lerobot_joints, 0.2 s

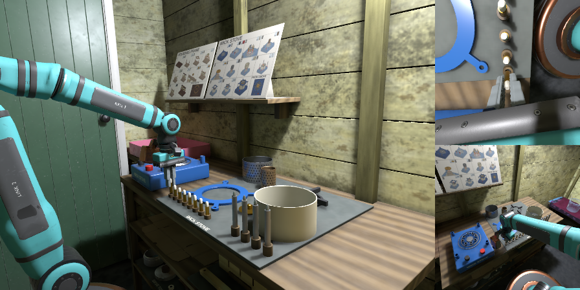R joints -8 -16 130 0 67 -92, 457 53 65, 0 0 -100, -98 -17 0, 11. Camera 25 -885 391, 56 81 -18, 82 -58 -4
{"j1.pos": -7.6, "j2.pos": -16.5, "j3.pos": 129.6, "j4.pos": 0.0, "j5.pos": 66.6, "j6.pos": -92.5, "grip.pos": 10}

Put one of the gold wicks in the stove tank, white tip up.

{"j1.pos": -10.0, "j2.pos": -16.4, "j3.pos": 124.5, "j4.pos": 0.0, "j5.pos": 71.7, "j6.pos": -90.0, "grip.pos": 7}
